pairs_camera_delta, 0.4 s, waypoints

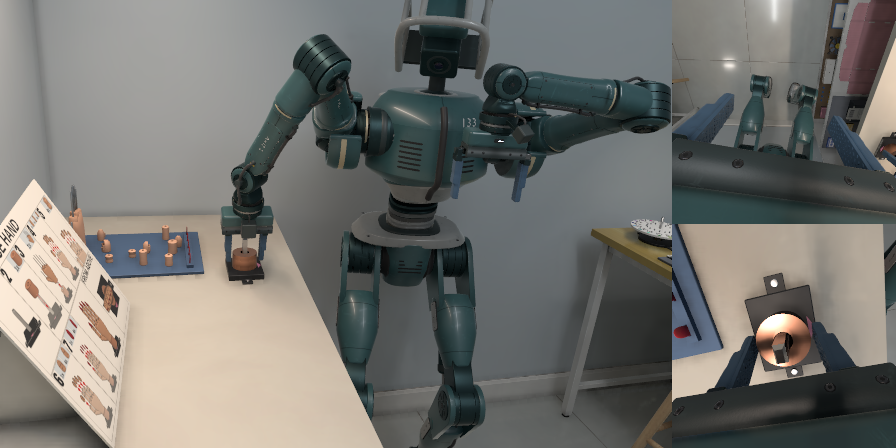R -210 71 1338, -13 83 55, 96 -2 27, 63. L 286 -59 1108, -7 94 34, -100 -5 -8, 110. Base. Camera 586, 7 -94 -34

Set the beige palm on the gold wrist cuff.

R: position x=-4 y=-58 z=-21 rotation rx=+0.0 ry=+0.0 rz=+0.1 grip=-21 | L: position x=+0 y=+0 z=+0 | base forward=+0 left=+0 turn_left=+0.0
